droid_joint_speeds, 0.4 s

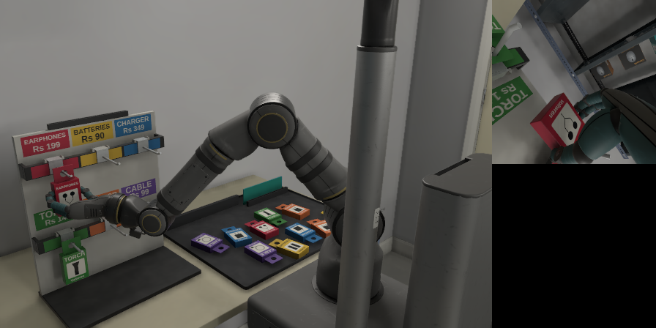R joints -52 32 -7 107 9 -57 -99, 523 395 286, 98 2 19, -2 100 -1, 51, tips 12 8 105, 18 71 105, 4 71 105. Torso joints 579. Base. Camera -415 714 682, 70 -63 -34, -67 -75 0

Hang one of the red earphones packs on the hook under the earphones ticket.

[0.03, 0.08, -0.01, -0.09, -0.04, 0.02, 0.04, 0.56, 0.000, 0.000, 0.000, 0.000, 0.000, 0.000, 0.000, 0.000, 0.000, 0.000, 0.000, 0.000, 0.000]
